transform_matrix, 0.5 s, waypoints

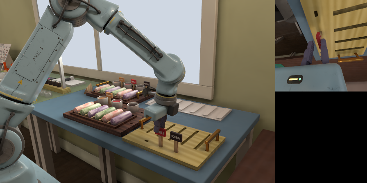R 465 -233 88, 0 18 -98, 100 0 0, 20. Base. Camera -89 -628 415, 72 63 -29, 65 -76 -5
matrix: 0.002 1.000 0.000 0.465 0.984 -0.001 0.181 -0.233 0.181 0.000 -0.984 0.088; gripper: 0.020
base: 0.000 0.000 0.000

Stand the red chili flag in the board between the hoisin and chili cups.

matrix: 0.002 1.000 0.001 0.463 0.984 -0.002 0.179 -0.233 0.179 0.000 -0.984 0.075
